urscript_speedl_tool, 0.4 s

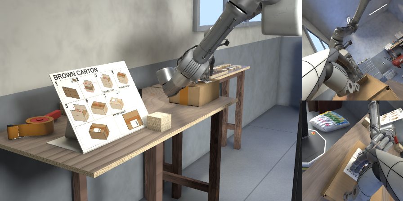R 314 357 2036, 10 98 16, -52 19 -83, 60, tips 12 13 134, 25 88 136, 7 90 135, -11 89 131. L 242 352 1944, 56 61 55, -43 79 -43, 20, tips 15 -31 135, 25 -67 136, 7 -67 135, -12 -68 132. Base. Camera 485, 0 24 97, 100 0 0

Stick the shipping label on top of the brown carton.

speedl(in_tool([0.000, 0.000, 0.000, 0.00, 0.00, 0.00]), a=5) # right
rq_move(93) # right
set_thumb([0.000, 0.000, 0.000]) # right
set_index([0.000, 0.000, 0.000]) # right
set_middle([0.000, -0.002, 0.000]) # right
set_ring([0.000, 0.000, 0.000]) # right
speedl(in_tool([0.003, 0.010, -0.014, 0.00, 0.00, 0.00]), a=5) # left
rq_move(200) # left
set_thumb([0.000, 0.000, 0.000]) # left
set_index([0.000, 0.000, 0.000]) # left
set_middle([0.000, 0.000, 0.000]) # left
set_ring([0.000, 0.000, 0.000]) # left
set_base([0.000, 0.000, 0.000])
